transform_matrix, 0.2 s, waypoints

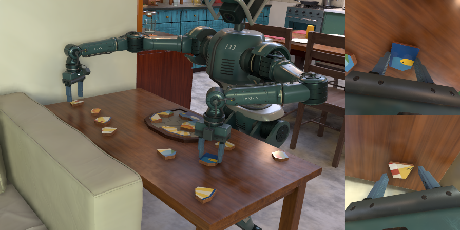R 607 -415 40, 0 0 -100, 83 56 0, 74. L 415 329 20, 0 0 -100, -46 89 0, 58. Base. Camera 1195 1204 605, -54 -77 -35, -83 56 5
right matrix: -0.560 0.828 0.000 0.607 0.828 0.560 0.003 -0.415 0.002 0.002 -1.000 0.040; gripper: 0.074
left matrix: -0.887 -0.461 -0.003 0.415 -0.461 0.887 -0.004 0.329 0.005 -0.003 -1.000 0.020; gripper: 0.058
base: 0.000 0.000 0.000

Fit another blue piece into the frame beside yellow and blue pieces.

left matrix: -0.887 -0.461 0.006 0.415 -0.461 0.887 -0.003 0.327 -0.005 -0.005 -1.000 0.035; gripper: 0.052
